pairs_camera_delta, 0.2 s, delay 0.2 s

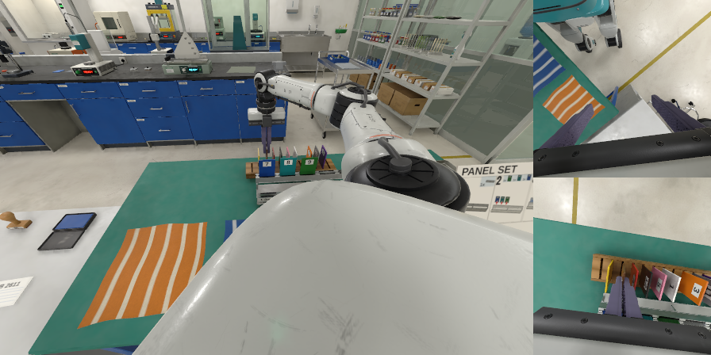R -1 -115 769, 0 74 67, 100 -6 6, 3. L -377 210 82, 0 74 67, -47 59 -66, 128. Base. Head -62 42. Camera 549, 0 -74 -67

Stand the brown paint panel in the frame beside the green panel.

R: position x=-1 y=-62 z=-56 rotation rx=+0.0 ry=+0.3 rz=+0.4 grip=-3 | L: position x=+0 y=+0 z=+0 | base forward=+0 left=+0 turn_left=+0.0 | head pan=+0.1 tilt=+0.0
